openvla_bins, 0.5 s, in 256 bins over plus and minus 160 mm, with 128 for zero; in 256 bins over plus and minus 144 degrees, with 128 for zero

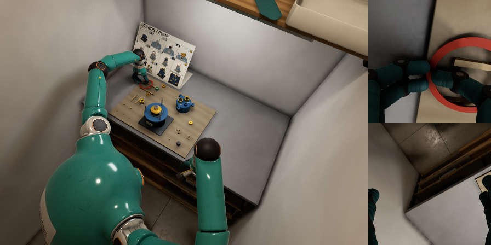R 39 210 822, -11 57 82, -49 -75 45, 126, tips 0 -75 146, 12 74 147, -12 74 147. L -292 -267 1533, -10 57 82, 91 39 -16, 2, tips 0 11 129, 12 -8 131, -12 -8 131. Base. Camera 1145, 11 -57 -82

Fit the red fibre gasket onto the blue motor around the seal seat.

128 128 128 128 128 128 255 128 128 128 128 128 128 128 128 128 130 117 111 128 128 128 0 128 127 128 128 129 128 128 129 128 128 128 128
